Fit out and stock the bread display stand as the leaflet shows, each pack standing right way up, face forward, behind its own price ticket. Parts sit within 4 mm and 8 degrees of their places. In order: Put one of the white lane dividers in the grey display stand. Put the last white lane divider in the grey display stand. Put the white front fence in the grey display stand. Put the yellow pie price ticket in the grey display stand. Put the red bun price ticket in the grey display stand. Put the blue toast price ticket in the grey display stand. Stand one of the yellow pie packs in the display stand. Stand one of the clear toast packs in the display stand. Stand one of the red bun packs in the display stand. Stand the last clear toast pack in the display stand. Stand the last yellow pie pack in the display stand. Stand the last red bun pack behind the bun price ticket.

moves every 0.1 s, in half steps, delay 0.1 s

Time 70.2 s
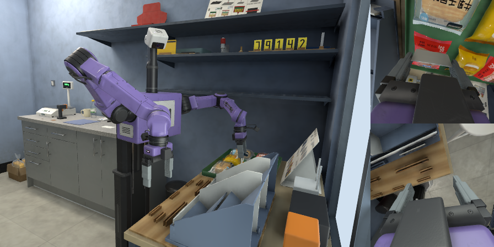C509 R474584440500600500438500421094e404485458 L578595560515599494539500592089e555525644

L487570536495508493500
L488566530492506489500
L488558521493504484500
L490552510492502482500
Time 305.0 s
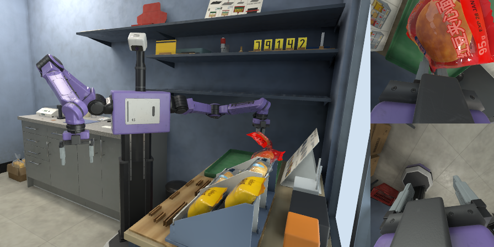C509 R387584477500600500407500463094e336485528 L616583607500600500400500501019e547544653

hold
L488492482500510498500
L477482462498520498500
L463472437498532498500
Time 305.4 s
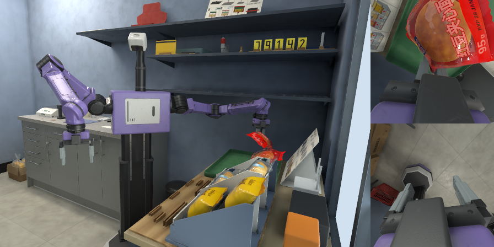C509 R387584477500600500407500463094e336485528 L615583606501600500400501504019e547544653

L454464419498542498500
L448460409498546498500
L446460405498548496500
L446460405498550496500
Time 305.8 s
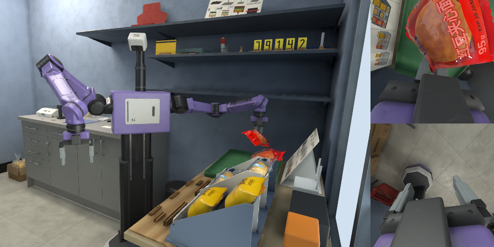C509 R387584477500600500407500463094e336485528 L608577593502600499403502526019e549543651

L446460405496550494500
L448460405494548490500
L448460405494546486500
L450462405492544482500
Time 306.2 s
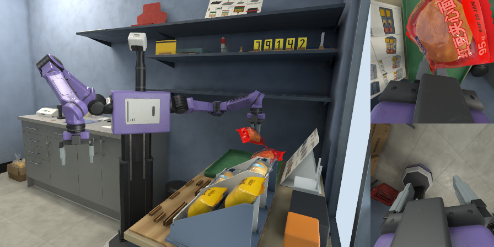C509 R387584477500600500407500463094e336485528 L599571578506600496415507551019e551540647

L450464405492544480500
L454466407489542476500
L456466409487540474500
L458468411485538472500
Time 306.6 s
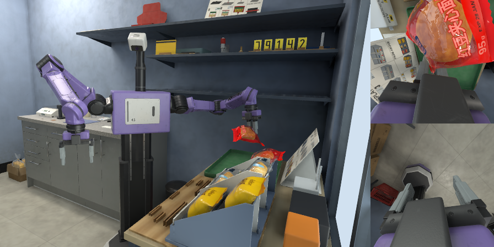C509 R387584477500600500407500463094e336485528 L591565562516598489431519570019e553537643

L458470411483536470500
L458474413483534468500
L460476413481530466500
L460480413481528462500
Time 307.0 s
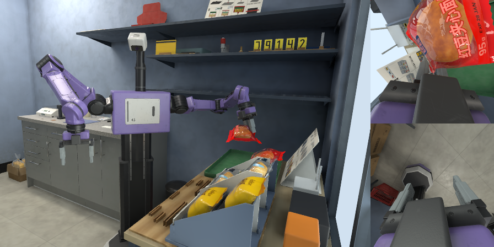C509 R387584477500600500407500463094e336485528 L584560548529593477451536580019e555534640

L462484415479524460500
L464490417477520460500
L466492419475518461500
L468496421475516459500
